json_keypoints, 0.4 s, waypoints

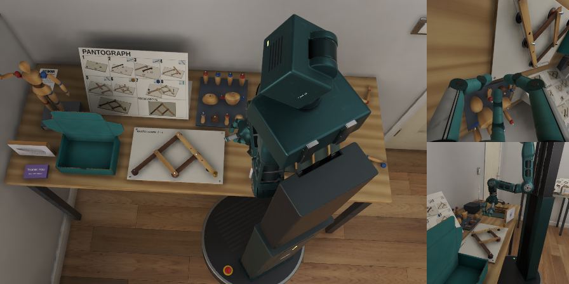R 304 -20 885, 39 40 -83, 72 43 54, 26, tips 0 -22 153, 18 11 152, -18 10 152. Base. Camera -245 355 2328, 36 -19 -92, -48 -88 0
{"arm": {"points": [257.2, -68.4, 984.2, 287.2, -30.0, 872.1, 320.1, -10.2, 897.0], "thumb": [0.0, -21.7, 152.7], "index": [18.2, 10.5, 152.2], "middle": [-18.0, 10.4, 152.3]}, "base": [0.0, 0.0, 0.000]}

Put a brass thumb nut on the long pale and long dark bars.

{"arm": {"points": [202.1, -188.4, 995.3, 200.5, -183.1, 873.2, 235.6, -155.2, 882.6], "thumb": [0.0, -21.2, 153.1], "index": [18.6, 10.6, 152.3], "middle": [-18.3, 10.4, 152.5]}}
